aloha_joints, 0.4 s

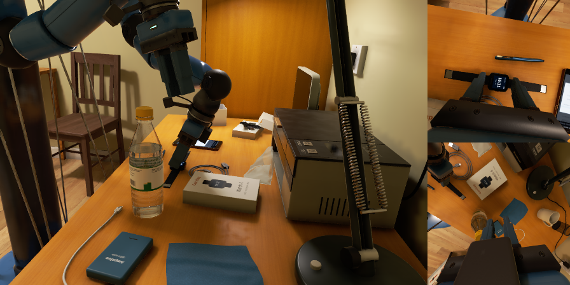R joints -7 9 117 -4 -109 -66, 514 -173 254, 29 -2 -96, 91 -32 28, 22. L joints -22 22 54 14 -97 32, 419 20 28, -42 -8 -91, -19 98 0, 56. Torso joints 753. Base. Camera 745 -676 351, -29 90 -34, 95 32 4
[-0.389, 0.377, 0.947, 0.237, -1.694, 0.562, 0.60, -0.128, 0.152, 2.034, -0.064, -1.899, -1.148, 0.23, 0.753, 0.000, 0.000, 0.000]

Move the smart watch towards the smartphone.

[-0.394, 0.383, 0.907, 0.234, -1.657, 0.559, 0.60, -0.128, 0.154, 2.031, -0.063, -1.898, -1.148, 0.23, 0.753, 0.000, 0.000, 0.000]
